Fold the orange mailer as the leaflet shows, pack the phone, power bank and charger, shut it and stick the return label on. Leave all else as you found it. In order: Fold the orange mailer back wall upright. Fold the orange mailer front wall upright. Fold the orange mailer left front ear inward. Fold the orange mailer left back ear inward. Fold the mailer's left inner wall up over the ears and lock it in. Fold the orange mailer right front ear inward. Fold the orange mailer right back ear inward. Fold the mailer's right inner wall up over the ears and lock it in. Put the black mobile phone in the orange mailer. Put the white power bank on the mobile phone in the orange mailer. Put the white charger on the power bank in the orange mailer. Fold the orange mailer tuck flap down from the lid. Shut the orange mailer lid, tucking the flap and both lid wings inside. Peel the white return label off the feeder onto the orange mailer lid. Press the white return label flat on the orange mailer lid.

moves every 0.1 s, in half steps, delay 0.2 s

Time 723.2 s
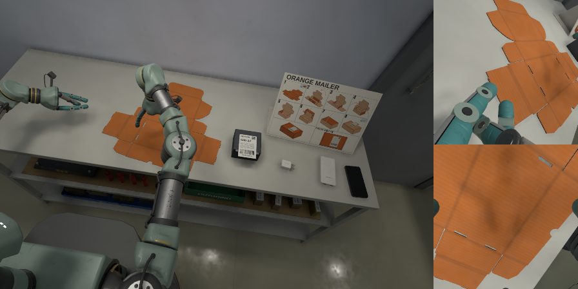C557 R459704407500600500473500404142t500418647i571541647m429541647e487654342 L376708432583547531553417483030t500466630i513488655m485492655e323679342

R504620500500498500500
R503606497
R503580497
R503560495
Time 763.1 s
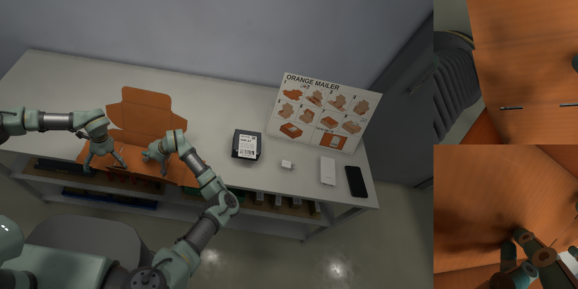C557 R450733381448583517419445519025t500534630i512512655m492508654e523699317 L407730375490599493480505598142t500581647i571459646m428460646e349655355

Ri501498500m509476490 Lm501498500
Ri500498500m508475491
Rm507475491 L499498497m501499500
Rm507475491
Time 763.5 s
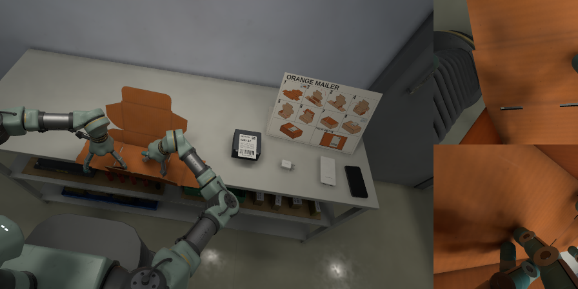C557 R450733381447583517419445519026t500534630i512512655m491508654e523699317 L407730375490599493480505598142t500581647i571459646m428459646e349655355

Ri501499501m506475492 Lm501500500
Ri501500501m505475492
Ri502501501m504476492 Lm501500500
Ri501501500m503476492
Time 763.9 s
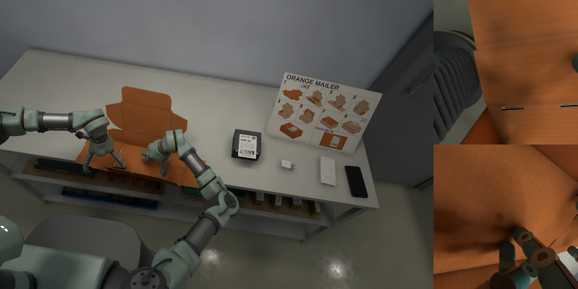C557 R449733381447583516419445519026t500534630i513511656m490508654e523699317 L407730374490599493480505598142t500581647i571459646m429459647e349655355

Ri499501500m502476493
Rm503475493
Ri499500499m503475492
Ri500501500m502475493
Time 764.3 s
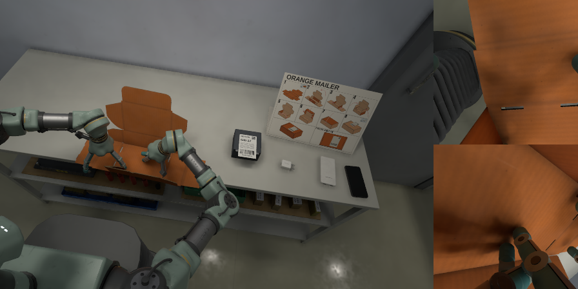C557 R449733381447583516419445519026t500534630i512511656m489508654e523699317 L407730374490599493480505598142t500581647i571459646m429459647e349655355

Ri501501500m501475493
Ri502501500
Rm500475493
hold
Rm499475494
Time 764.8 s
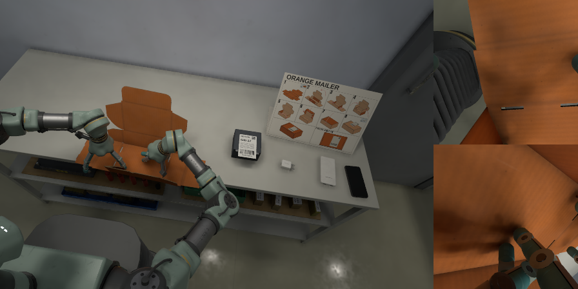C557 R449733381447583516419445519027t500534630i512512655m489507654e523699317 L407730374490599493480505598142t500581647i571459646m429459646e349655355

Rm498475494
Rm497475495
Rm498475494
Rm497475495
Rm496475495
hold
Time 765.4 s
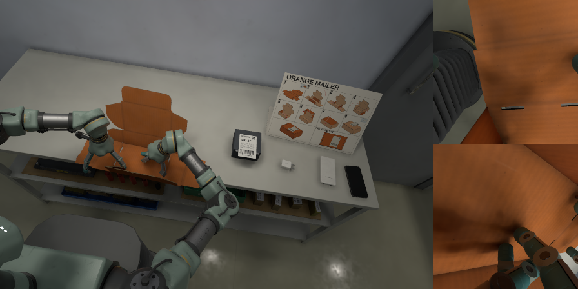C557 R449733380447583516419445519027t500534630i512512655m488507655e523699317 L407730374490599493480505598142t500581647i571459646m429459647e349655355

Rm496475494
hold
Rm495475494
hold
Rm494476494
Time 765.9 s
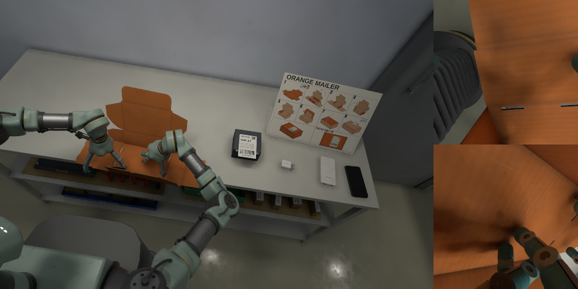C557 R449733380447583516419445519027t500534630i512512655m488507655e523699317 L407730374490599493480505598142t500581647i571459646m429459647e349655355

Rm493476495
Rm492476495
Rm493476495
Rm493476495
hold
Rm492476496
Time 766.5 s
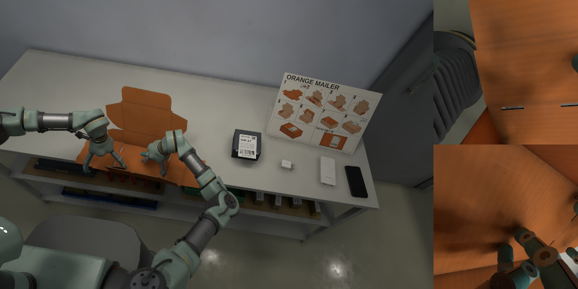C557 R449733380447583516419445519028t500534630i512512655m487507655e523699317 L407730374490599493480505598142t500581647i571459646m429459647e349655355

hold
hold
Rm491477496
hold
Rm490477496
hold
Rm489477496
hold
Lm500500501
Rm488478496
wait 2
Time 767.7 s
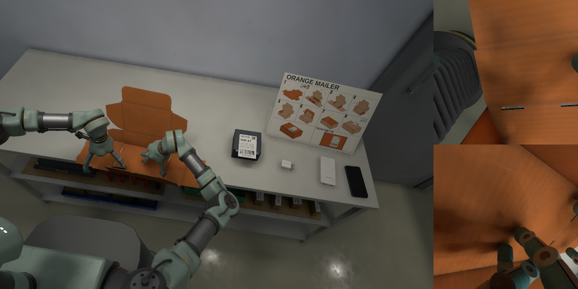C557 R449733380447583516419445519028t500534630i512512655m487507655e523699317 L407730374490599493480505598142t500581647i571459646m429459647e349655355

hold
Lm500499499
Rm488478497
hold
Rm488477497 L497500507
L490500522503498499500
Rm489477497 L473498540503498497500
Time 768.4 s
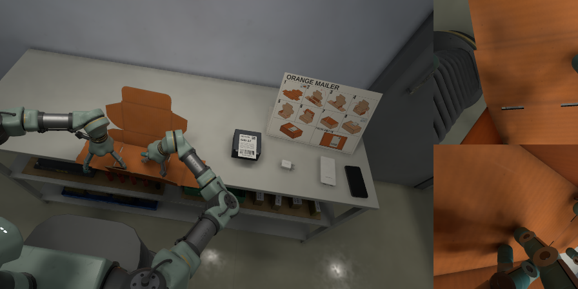C557 R449733380447583516419445519029t500534630i512512655m486508655e523699317 L407730374490599493480505598142t500581647i571459646m429459647e349655355

Rm488477497 L450494556507496494500
L436478554507496494500
Rm490476496 L436452539506496496500
Rm486478496 L443426524505498498500
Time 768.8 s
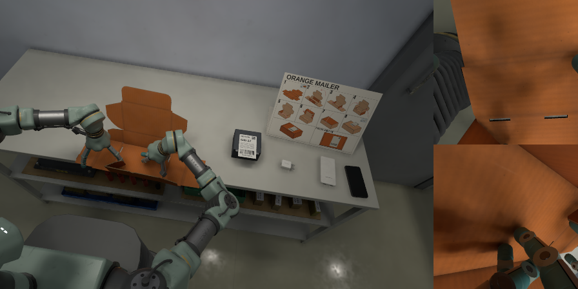C557 R449733380447583516419445519028t500534630i512512655m487507655e523699317 L402729381492600495479503598142t500581647i571459646m429459647e346655355

L447410520505498498500m500501500
Rm485479497 L448422540503496497500
Rm484480497 L451452572499492497500
Rm484480497 L454486600496490498500
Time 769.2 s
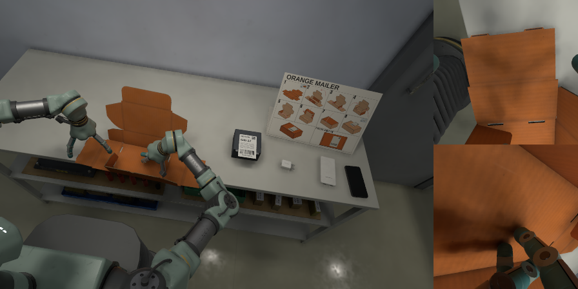C557 R449733380447583516419445519027t500534630i512512655m488506655e523699317 L391717386494600499477500597142t500581647i571459646m429459647e337648351

Rm484481496 L458508615496490498500
Rm484481496 L464518618496490498500
Rm483481496 L473530602499492497500
Rm483482496 L486544579498494499500
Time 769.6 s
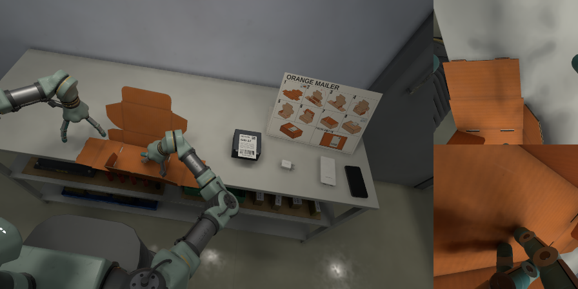C557 R449733380447584516419445519027t500534630i512512655m487506655e523699317 L383714403496600496472503596142t500581647i571459646m429459647e339646352

Rm482482496 L509572542500496500500
Rm482482495 L527590513
Rm486481495 L534586485
Rm486481496 L526560468502498501500
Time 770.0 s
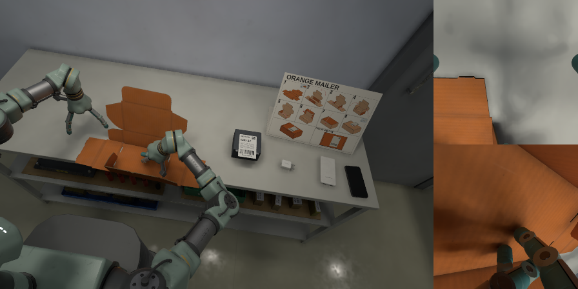C557 R449733380447583516419445519030t500534630i512512655m485508654e523699317 L382723416497600494468504595142t500581647i571459646m429460647e353653356

L510522445504496502500
Rm487480498 L499496427504494502500
Rm488480499 L500478414506490501500m500499500
Rm489480499 L512476411505488503500
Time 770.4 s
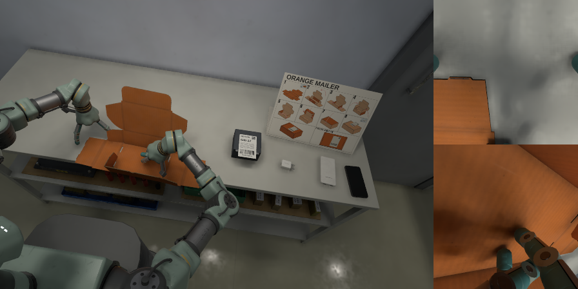C557 R449734380447584515419445519032t500534630i512513655m481509652e523699317 L385733410496600496467503594142t500581647i571459646m429460647e351659356

Rm489480499 L537474420504486502500
Rm490480499 L556474431501484503500
L574480448500484504500
Rm490480498 L585488464502484505500m499497499
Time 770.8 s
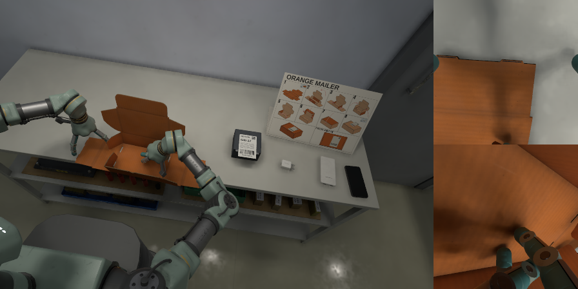C557 R449733380447584516418445519031t500534630i513512655m482508654e523699317 L388729395495600499459499591142t500581647i571459646m430460647e338655352

Rm490480498 L590500486503484503500
Rm491480498 L585508506503484503500
L568512520504486502500
Rm490481498 L549512523504490502500
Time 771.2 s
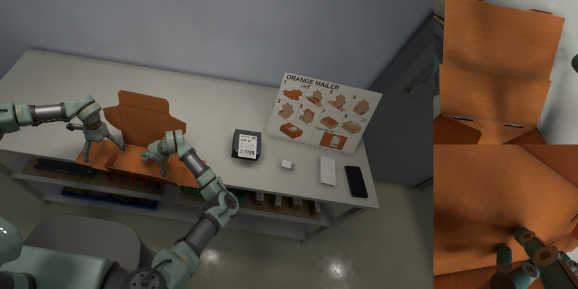C557 R449733380447583516419445519030t500534630i513512655m483507655e523699317 L402727389493600500450496587142t500581647i571459646m431459647e346654354

L526508516m497499499
Rm488482498 L511504509502498501500
Rm489482498 Lm497500499
hold
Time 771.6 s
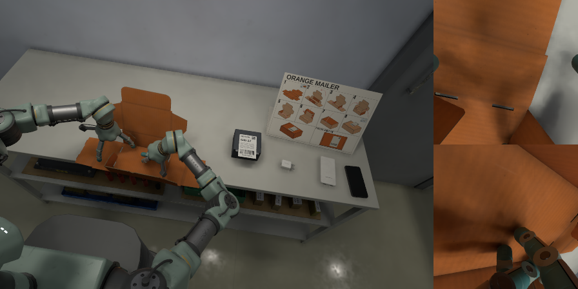C557 R449733380447583516419445519030t500534630i513512655m484507656e523699317 L411729393492600501445494584142t500581647i571459646m430458647e356656356

Rm490482497 Lm498501499
Rm489483498
hold
Rm488483498 Lm499501500
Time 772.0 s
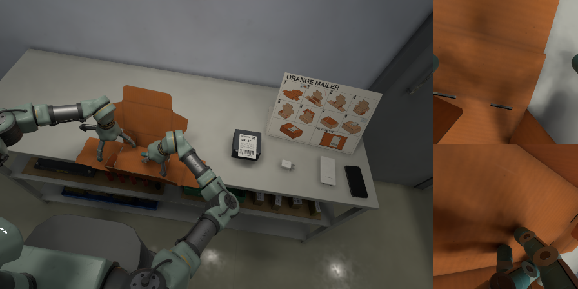C557 R449733380447583516419445519030t500534630i513512655m484508656e523699317 L411729393491600502445494584142t500581647i571459646m428458646e357656357

L499500502
Rm489483497 Lm500502500
hold
Lm501502501
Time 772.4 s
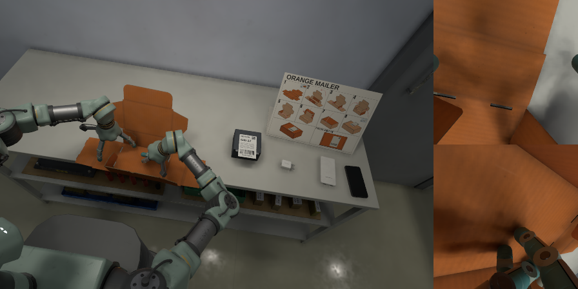C557 R449733380447583516419445519030t500534630i513512655m485507656e523699317 L411729393491600502445494584142t500581647i571459646m428458646e357656357

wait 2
Rm487484497
Rm487485497
hold
Rm486485497
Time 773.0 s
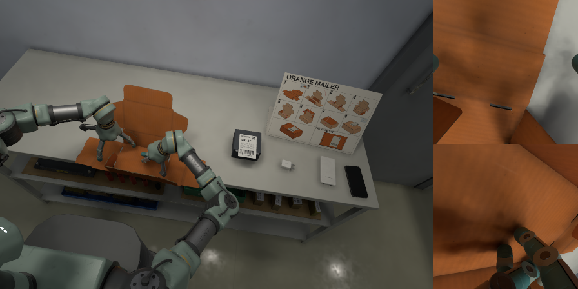C557 R449733380447584516419445519029t500534630i513512655m486507655e523699317 L411729393491600502445494584142t500581647i571459646m429460647e357656357

Rm488485496 L497500501
Rm490484496
Rm489484497 Lm500500499
Ri500499500m491483498 Lm500500499
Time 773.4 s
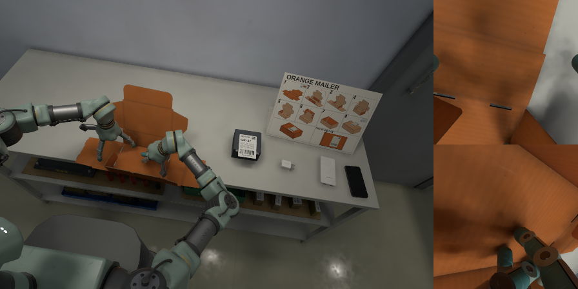C557 R449733380447583516419445519031t500534630i513512655m482509654e523699317 L411729393491600502445494584142t500581647i571459646m429460647e357656357

hold
Rm492483499 Lm499500500
Rm493482500
hold
